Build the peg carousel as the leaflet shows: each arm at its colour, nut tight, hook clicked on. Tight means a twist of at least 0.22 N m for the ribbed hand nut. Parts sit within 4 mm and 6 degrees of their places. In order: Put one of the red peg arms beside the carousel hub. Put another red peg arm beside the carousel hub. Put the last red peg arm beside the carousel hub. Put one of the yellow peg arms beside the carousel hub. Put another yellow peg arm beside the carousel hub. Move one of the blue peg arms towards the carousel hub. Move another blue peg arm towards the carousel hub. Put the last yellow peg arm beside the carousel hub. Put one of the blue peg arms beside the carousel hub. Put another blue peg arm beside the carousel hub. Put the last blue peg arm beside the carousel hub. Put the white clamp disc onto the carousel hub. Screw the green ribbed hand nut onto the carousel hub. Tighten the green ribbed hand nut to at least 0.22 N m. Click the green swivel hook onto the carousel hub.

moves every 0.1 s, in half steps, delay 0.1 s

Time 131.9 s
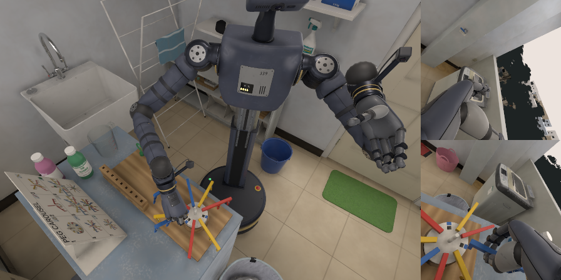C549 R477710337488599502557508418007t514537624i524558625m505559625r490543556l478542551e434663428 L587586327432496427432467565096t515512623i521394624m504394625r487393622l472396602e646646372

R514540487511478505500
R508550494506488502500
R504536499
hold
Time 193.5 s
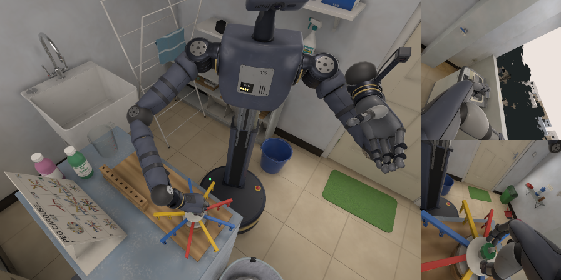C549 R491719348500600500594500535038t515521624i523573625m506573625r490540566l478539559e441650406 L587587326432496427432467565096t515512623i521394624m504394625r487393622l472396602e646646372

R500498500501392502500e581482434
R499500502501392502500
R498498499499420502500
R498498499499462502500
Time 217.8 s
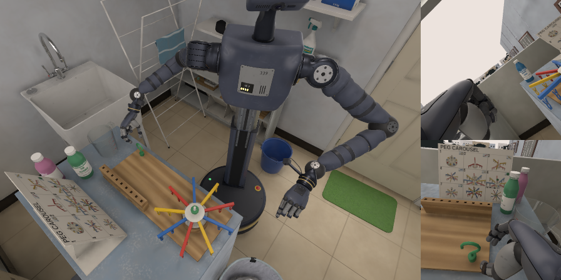C549 R408725446532586459420501440038t514520624i524574626m506573626r490540566l478539560e470657527 L569702336458577451550564558000t521456580i517453624m506456575r490460566l478461560e670654405

hold
hold
L503500497
R501498498
hold
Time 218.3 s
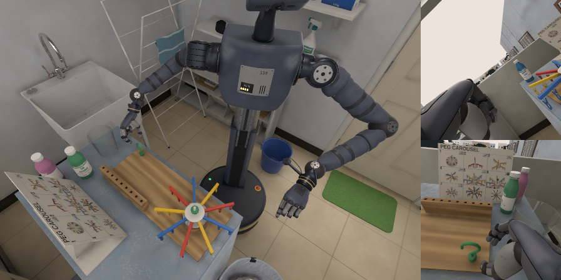C549 R408725446531586459420501440038t514520624i524574626m506573626r490540566l478539560e470657527 L569702336458577451550564558000t521456580i517453624m506456575r490460566l478461560e670654405

hold
R510526488e517534484 L500502500
R517550476499500502500e525554472
R521556471 L501500498
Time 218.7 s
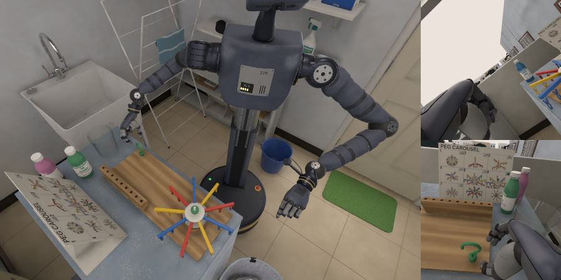C549 R409727445532586459420501440038t514520624i524574626m506573626r490540566l478539560e471659525 L569702336458577451550564558000t521456580i517453624m506456575r490460566l478461560e670654405

R520552474
R516546480
R513536483
R510528486
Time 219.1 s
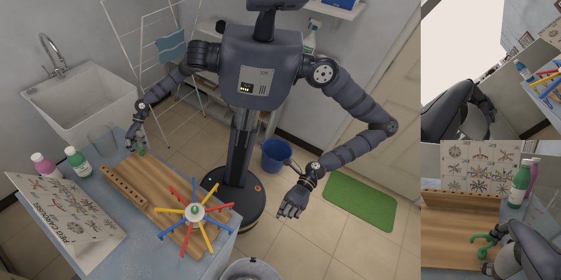C549 R413739439531586459420500440038t514520624i524574626m506573626r490540566l478539560e474669519 L569702336458577451550564558000t521456580i517453624m506456575r490460566l478461560e670654405

R509522490
R505512495
Rm500501500
hold
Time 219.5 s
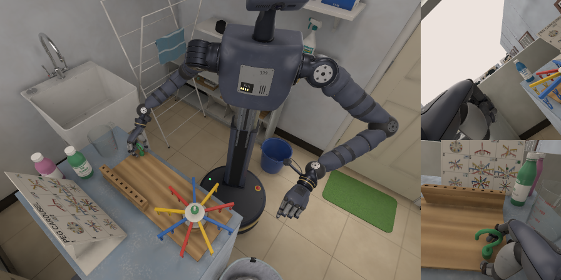C549 R414743437530586459420499440038t514520624i524574626m506572625r490540566l478539560e474670518 L570702336458577451550564558000t521456580i517453624m506456575r490460566l478461560e670654405

hold
Rt501503501i500495500m500497501
R500504500499498498500t501504501m500496501
Rt500505500i500494500
Rt500506500i500494500m500495500
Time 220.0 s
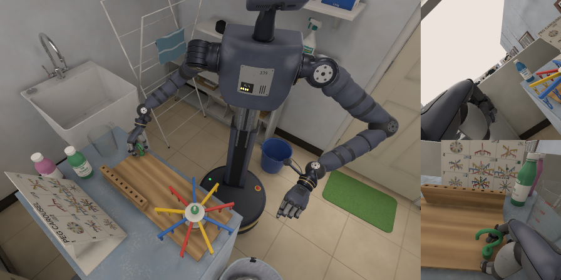C549 R414743437531586458420499440033t515522625i524570626m506571625r490540566l478539560e474671518 L570702336458577451550564558000t521456580i517453624m506456575r490460566l478461560e670654405

R504504501t500506500i500494500m500495500
Rt500505500i500494500m500495500
R504502501t500505500i500494500m500495500
R504500501502500499500t500500499m500495500
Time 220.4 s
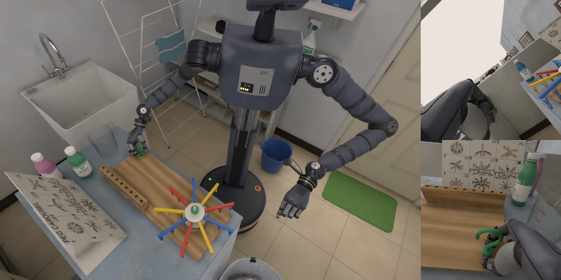C549 R414743437531585458421499439022t515528625i524563626m507567625r490540566l478539560e474671518 L570702336458577451550564558000t521456580i517453624m506456575r490460566l478461560e670654405

R502496501i500499499m500495500
R500492500m500495500
R500484500t501509499i499494499m499498499
R502478499t502521494i498488497m499493496r500500498l500500498
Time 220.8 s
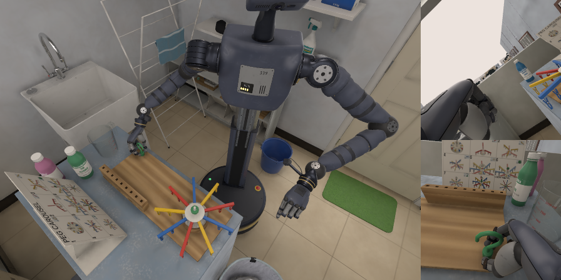C549 R415742437531586459421500439019t515527624i524561625m507562626r490540566l478539560e474670518 L569702336458577451550564558000t521456580i517453624m506456575r490460566l478461560e670654405

R514474487505502505500t503527491i498486495m499490495r500500497l501500497
R527472470507502510500t503525491r500500497
R543470452508502515500i497486495r500500497l501501497e538518496
R553470440512502518500t503525491m500489495r500500497e572550473
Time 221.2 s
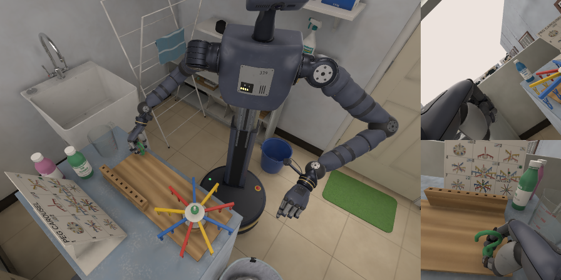C549 R418737434528588461420499440015t514530624i525559626m506561625r490540563l479539557e474667521 L569702336458577451550564558000t521456580i517453624m506456575r490460566l478461560e670654405

R561468432513504520500r500500497l500500498e585562456
R564468429514506523500t504528489i497483493m500488494r500500497l500500498e571552454
R565470425512506524500t504526490i497485494m499489495l500500498e551540459
R565470425510504524500t504528489i497484494m499488495r500501497l500501498e539534459
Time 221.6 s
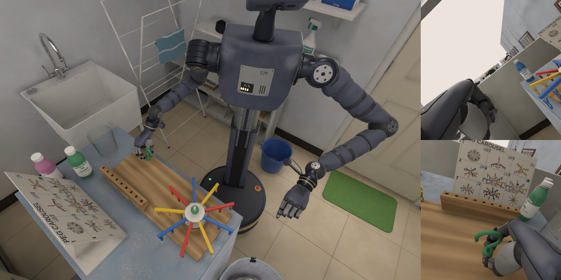C549 R430731420514594469419493442015t514531624i524560626m507561625r491540560l479540554e490678513 L570702336458577451550564558000t521456580i517453624m506456575r490460566l478461560e670654405

R565470425509504519500t505531487i497482493m499487494l500501498e527532458
R565472425506502516500t505533486i497481492m499486493e515530456
R565472425502502515500r499501499l500501499e501528459
R567472426501502513500e487526457
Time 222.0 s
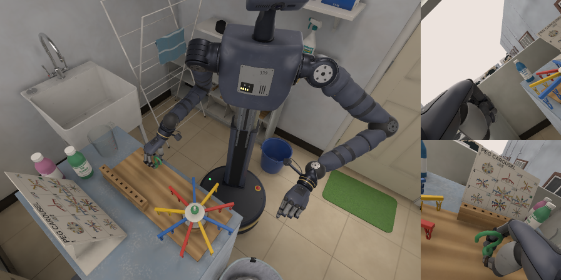C549 R445724402497597475419483444014t513531624i526559626m506561625r491541557l478541551e497686502 L569702336458577451550564558000t521456580i517453624m506456575r490460566l478461560e670654405

R565472425499500510500t506533486r499502499e472526452
R565476425498500506500e462526445
R563476426496498499500e449526438
R563476426495496495500e441524431
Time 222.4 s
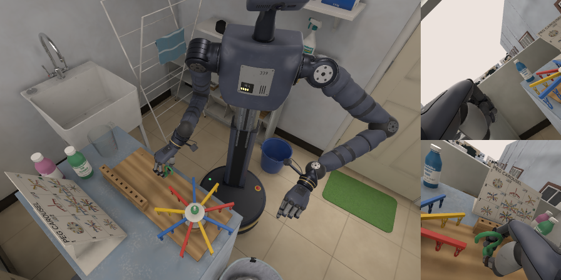C549 R458719388491596474420478445014t513531624i526559626m505561625r490542556l478542551e492691494 L570702336458577451550564558000t521456580i517453624m506456575r490460566l478461560e670654405

R563476426497496489500e436520417
R563476425500494485500t507533486i494481492e452518407
R563478425502494484500e469514397
R564478423506494485500e476510389
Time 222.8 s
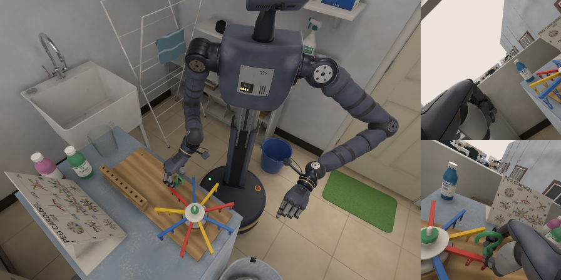C549 R471713372498596472420482443014t513531624i525559626m505561625r490543556l478542551e480695476 L569702336458577451550564558000t521456580i517453624m506456575r490460566l478461560e670654405

R564478423510494486500e484502381
R564480423512494487500e481492376
R557486433513496491500i499478491m501488495e481484386
R545494446514496496500e491482408
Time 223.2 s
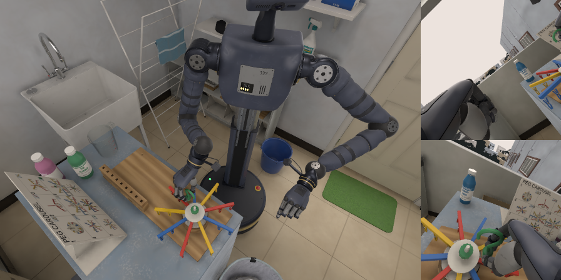C549 R486709355509597478421493439015t515531624i521560626m505560624r490543556l478542551e476696451 L570702336458577451550564558000t521456580i517453624m506456575r490460566l478461560e670654405

R528498468509498496500e498486443
R512498489
hold
hold
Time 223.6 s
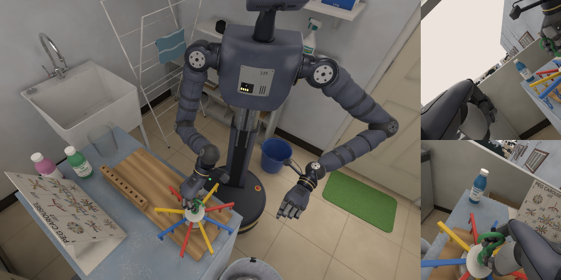C549 R492708347511598485421499438013t514531624i529557625m507561625r490543556l478542551e475693438 L570702336458577451550564558000t521456580i517453624m506456575r490460566l478461560e670654405

Rt507532486i491482491m499486493
Rt506524491i492485493m499490495r500501499
R499502498i494485493m499491496
hold
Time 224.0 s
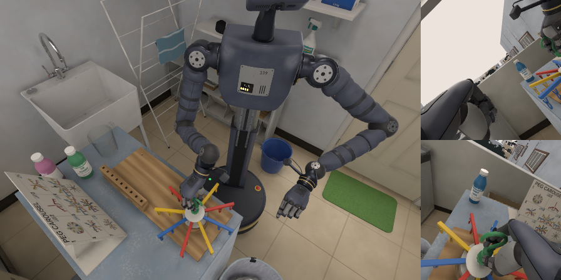C549 R492708348511598485422499438014t514531624i524559626m506560624r490543556l478542551e475693438 L569702336458577451550564558000t521456580i517453624m506456575r490460566l478461560e670654405

Rt506525491
hold
Rt505526490i495482493
Rt505527489i495482492
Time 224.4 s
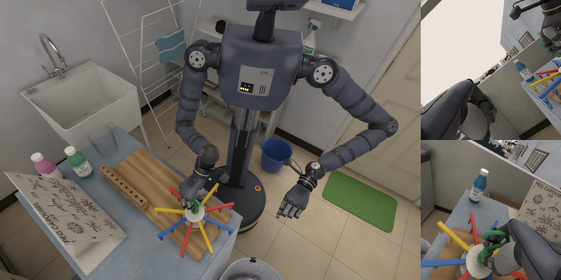C549 R492709347511598485422499438014t515531624i525559626m506560624r490543555l478542551e475693438 L570702336458577451550564558000t521456580i517453624m506456575r490460566l478461560e670654405

R500500500503500505500t504528489i496481492m500491497
R501500498509498513500
R503500497515496521500t503529488i497480491m500491496
R504498495518496526500i496480491
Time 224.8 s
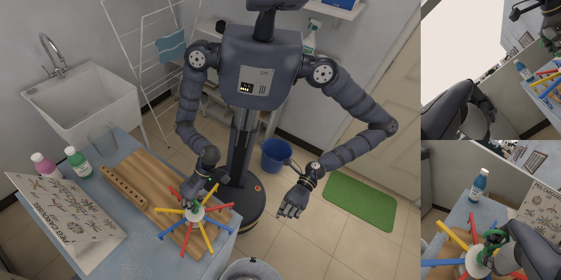C549 R492709348507599488422498438014t516531624i524559626m506560625r490543555l478542551e475693436 L569702336458577451550564558000t521456580i517453624m506456575r490460566l478461560e670654405

R502500494514496523500t503530488i496479491
R501506498509498513500t503531487
R499510502m500490496
R499508502t504532486i497479490
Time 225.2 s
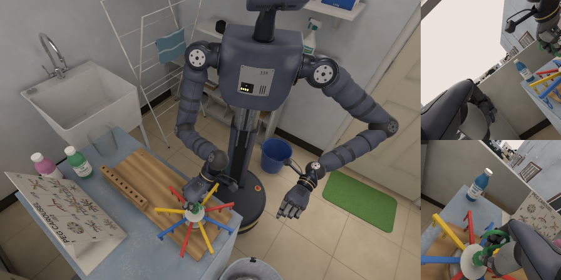C549 R492709347492600498424493435014t516531624i523560626m506560624r490543555l478542551e476691430 L570702336458577451550564558000t521456580i517453624m506456575r490460566l478461560e670654405

R499506502i497478490
R497506503t503533486
R495504505496500499500
R493502509488500492500
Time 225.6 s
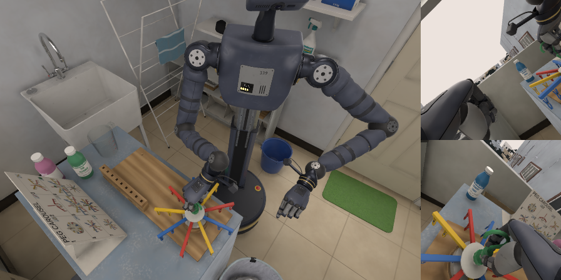C549 R492711347492600498424493435014t516531624i520560626m506559624r490543555l478542551e476691431 L569702336458577451550564558000t521456580i517453624m506456575r490460566l478461560e670654405

R490500512482500484500
R488502513475500478500
R488504511473500478500
R493504509474500480500t501533486e478506556 L498500501
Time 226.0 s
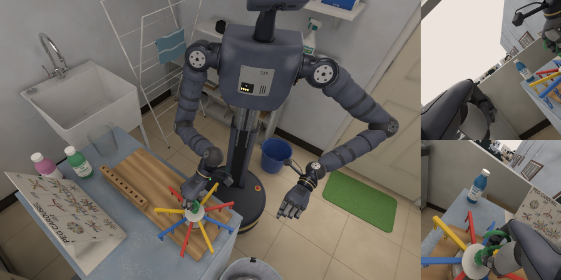C549 R491711348502599485424492436014t516530625i519560626m506559624r490543555l478542551e473693439 L570702336458577451550564558000t521456580i517453624m506456575r490460566l478461560e670654405

R496504505480500484500e481502544
R497502503488500490500
R500500500
R500500500
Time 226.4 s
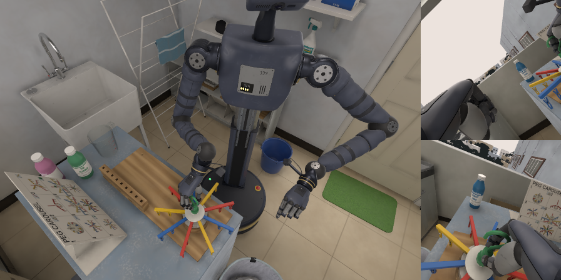C549 R490712349514595471423492437015t515530624i519560626m506559625r490543555l478542551e470694449 L569702336458577451550564558000t521456580i517453624m506456575r490460566l478461560e670654405

Rt499524491i502482493m500495498
hold
R498502501i500483493
R498508501t503523492i496485494m499492497
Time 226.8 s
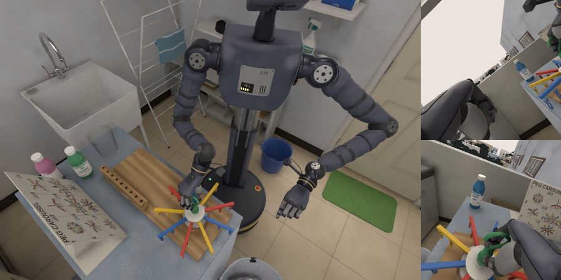C549 R491712349514595471423492437014t512531624i525558626m507561625r490543555l478542551e470694449 L569702336458577451550564558000t521456580i517453624m506456575r490460566l478461560e670654405

R498514499t506525491i496485494m499490496
R498520501t507528489i496483493m499488495 L500500500
R495524503t507531487i496480491m499487494
R496526501t507531487
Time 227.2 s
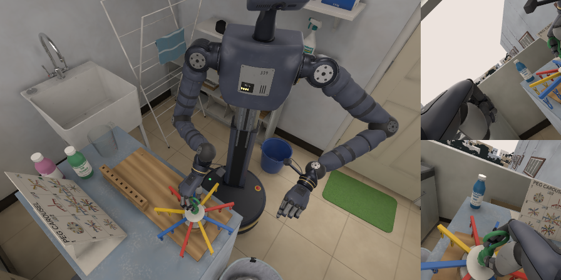C549 R491712349514594470423491437013t511532624i525558626m506561625r490543555l478542551e470694449 L570702336458577451550564558000t521456580i517453624m506456575r490460566l478461560e670654405

R496528499
Rt506531486i491488495m500485493
hold
hold
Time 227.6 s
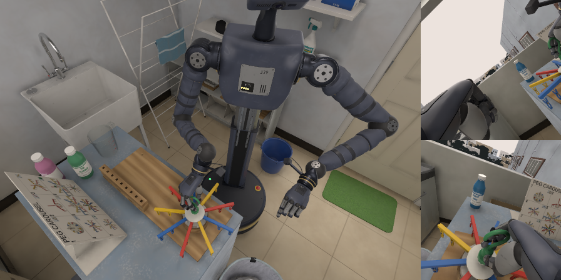C549 R491713349514594469423491437011t512533623i530555625m506562625r490543555l478542551e470694450 L570702337458577451550564558000t521456580i517453624m506456575r490460566l478461560e670654405

hold
R492516498i493483493m499484493
R492510498
R492504498
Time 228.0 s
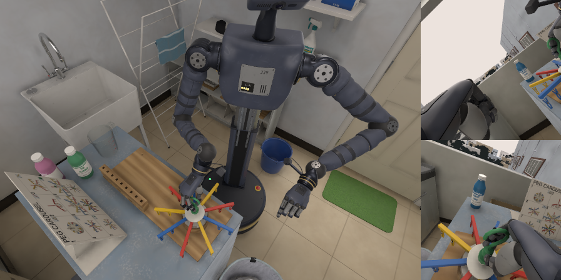C549 R491713349514594470423491437012t512534623i527559626m506563625r490543555l478542551e470694450 L570702336458577451550564558000t521456580i517453624m506456575r490460566l478461560e670654405

R492500500
R491498502
R493496502 L496498501
hold
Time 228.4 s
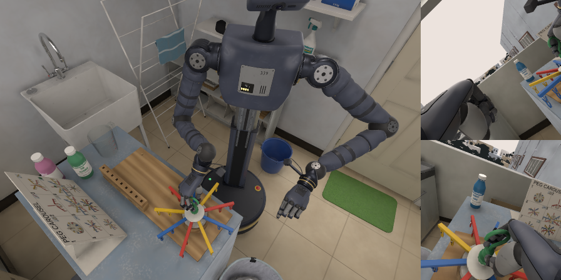C549 R491712349514595471423492437012t510534623i525559626m506563625r490543555l478542551e470694449 L570702336458577451550564558000t521456580i517453624m506456575r490460566l478461560e670654405

R499500498 L500500500
hold
hold
hold
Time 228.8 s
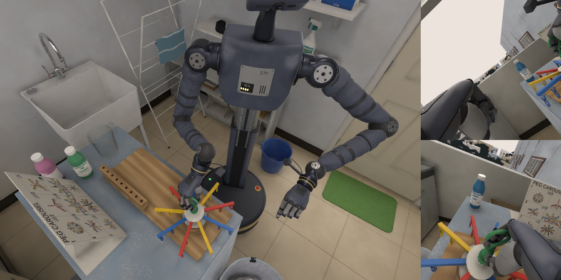C549 R490712349514595471423492437012t510534623i525559626m506563625r490543555l478542551e470694449 L570702336458577451550564558000t521456580i517453624m506456575r490460566l478461560e670654405

R502500501499500504500
R504498501500500506500
R506498500500500506500
R507498498500500506500
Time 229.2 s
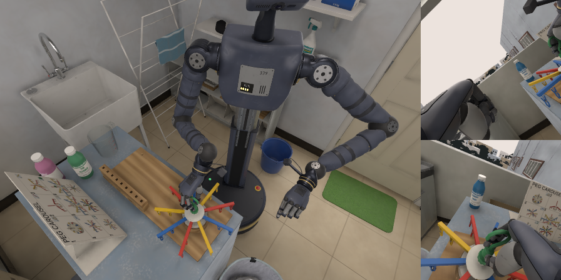C549 R491712349511595471423490437012t510534623i525559626m506563625r490543555l478542551e471694449 L569702336458577451550564558000t521456580i517453624m506456575r490460566l478461560e670654405

hold
hold
hold
R499496502
R500494500
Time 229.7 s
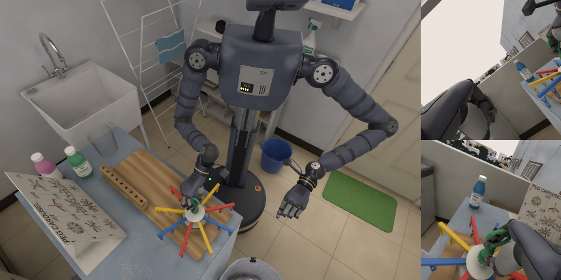C549 R492712349509595472423488437012t510534623i524559626m506563625r490543555l478542551e472694448 L569702336458577451550564558000t521456580i517453624m506456575r490460566l478461560e670654405

hold
hold
hold
R499500502
R499502502
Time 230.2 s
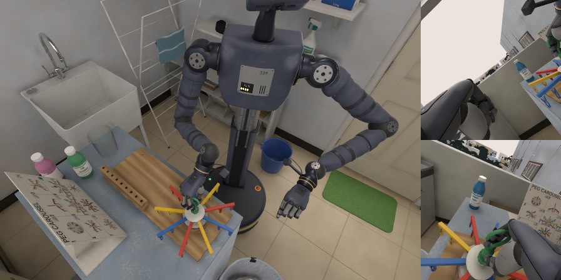C549 R492712349509595471423488437012t510534623i524559626m506563625r490543555l478542551e472694447 L570702336458577451550564558000t521456580i517453624m506456575r490460566l478461560e670654405

R500504500
R500504500
hold
R499502502
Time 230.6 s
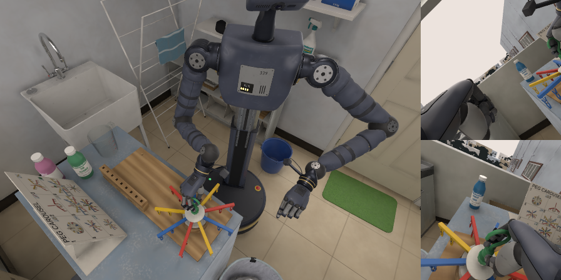C549 R492713349509595471423488437012t510534623i524559626m506563625r490543555l478542551e472694448 L570702336458577451550564558000t521456580i517453624m506456575r490460566l478461560e670654405

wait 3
Rt508529488i496483493m499483492
hold
R499500502
hold
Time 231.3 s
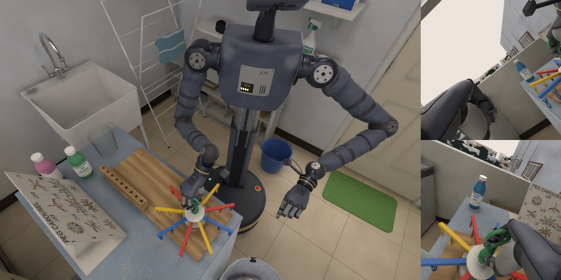C549 R492713349509595471423488437012t510534623i524559626m504563625r490543555l478542551e472694448 L570702336458577451550564558000t521456580i517453624m506456575r490460566l478461560e670654405

hold
Rt506522492i497487495m501487495
Rt502508498i499495499m501496499
R498500501498500499500t500499500i500501500m500501500
Rt500498500i500502500m500502500
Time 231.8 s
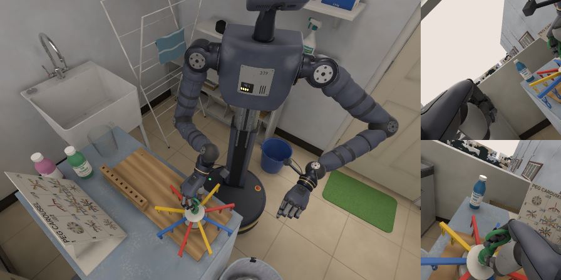C549 R492713349509595471423488437013t510533623i525560627m503563626r490543555l478542551e472695448 L570702336458577451550564558000t521456580i517453624m506456575r490460566l478461560e670654405

R499498502t500497500i499503500m500503500
R499494502502502501500t500497500i499504500m499504500
R499486504t502488501i499514499m501511500r500498504l500498504e494498492
R498476508t503488501i500516498m502510500r500499503l500499503
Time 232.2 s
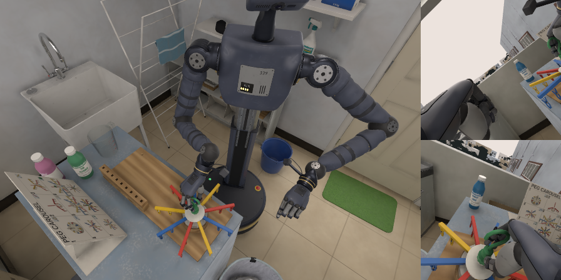C549 R491712349509595471423488438022t510529623i524565627m503568626r490543556l478542551e472695448 L569702336458577451550564558000t521456580i517453624m506456575r490460566l478461560e670654405

R496460513t504491501i499510499m503506500r500498506l501498506
R495444517i500502500l501499504
R494428521i500498500r500500502l500500503
R493422523499498502500i500498500r500500502l500500502
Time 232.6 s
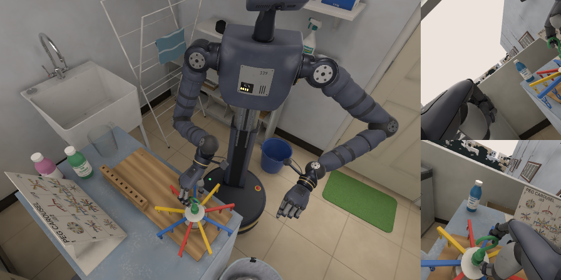C549 R490702353509595471423488438043t514518625i524577626m506576626r490541562l479539557e470694447 L569702336458577451550564558000t521456580i517453624m506456575r490460566l478461560e670654405

R490428522500494506500r500500502e482490476
R484438520501488511500e469486479
R460442524502482515500r500500502l501500501e450480494
R436446527503478518500e430472513
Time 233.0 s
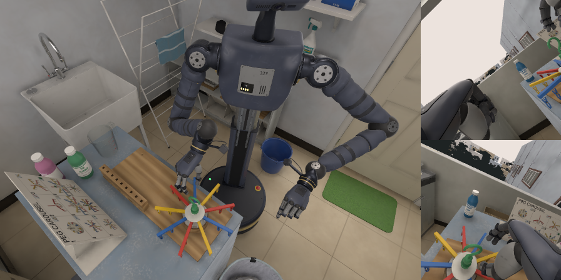C549 R487687357505596472428484433043t514518625i524576625m506576626r490541564l478539559e467692443 L570702336458577451550564558000t521456580i517453624m506456575r490460566l478461560e670654405

R417464528503476518500e416466538
R405482527503476520500r500499501e409460563
R401492526503476520500e408450580
R402492524501478519500
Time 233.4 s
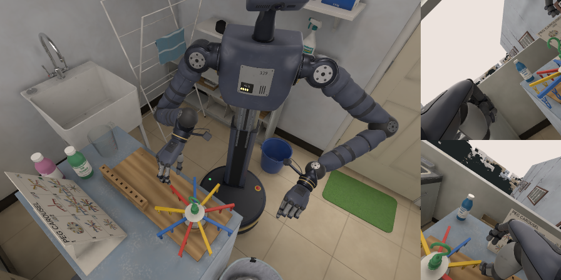C549 R469680363496596474444476421043t514518625i524576625m506576626r490540566l479539559e450685450 L569702336458577451550564558000t521456580i517453624m506456575r490460566l478461560e670654405

R404494524501478519500
R408494524501478519500
R422494519501480517500
R442494514501486513500
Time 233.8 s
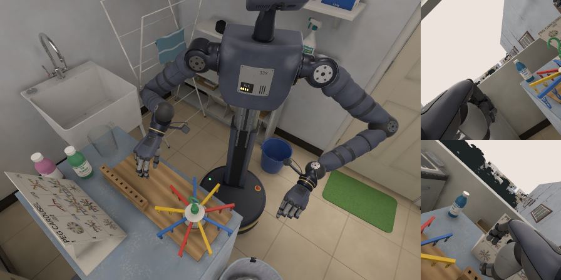C549 R446679369486595474463470412043t514518625i524576625m506576626r490540566l479539559e431667473 L569702336458577451550564558000t521456580i517453624m506456575r490460566l478461560e670654405

R469496508500492506500
R489500501
hold
hold
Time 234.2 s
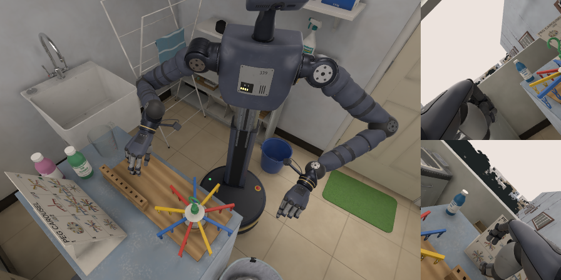C549 R442678370485595473468470410043t514518625i524576625m506576626r490540566l479539559e429664477 L569702336458577451550564558000t521456580i517453624m506456575r490460566l478461560e670654405

hold
hold
hold
hold
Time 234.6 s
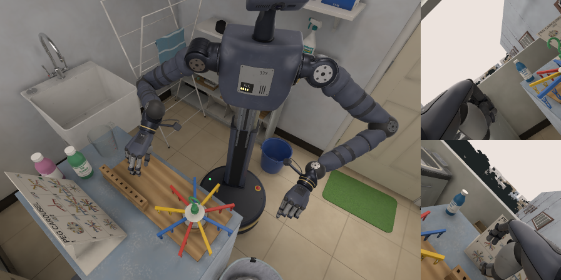C549 R442679370484595473467469411043t514518625i524576625m506576626r490540566l479539559e429664476 L569702336458577451550564558000t521456580i517453624m506456575r490460566l478461560e670654405

hold
hold
hold
hold
